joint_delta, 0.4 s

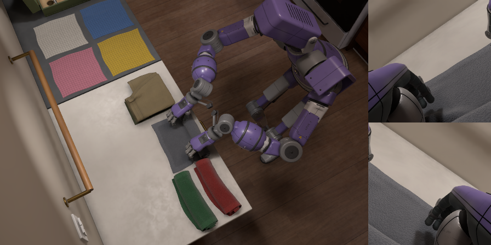R joints 86 27 -63 94 23 -74 59, 630 -64 846, 14 4 -99, 99 0 14, 43, tips 15 18 124, 21 75 125, 4 76 125, -13 76 122. L joints 81 30 -56 96 23 -74 54, 630 95 846, 14 -3 -99, -99 0 -14, 42, tips 15 -19 124, 21 -75 125, 4 -75 126, -12 -76 121. Torso joints 375. Base. Camera 958 632 2415, -20 -39 -90, -89 46 0

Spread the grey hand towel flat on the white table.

R504509507528494485504501t500499500i500500500m500501500r500499500 L503508508527496487505501t500501500i500499500m500501500 B500500500
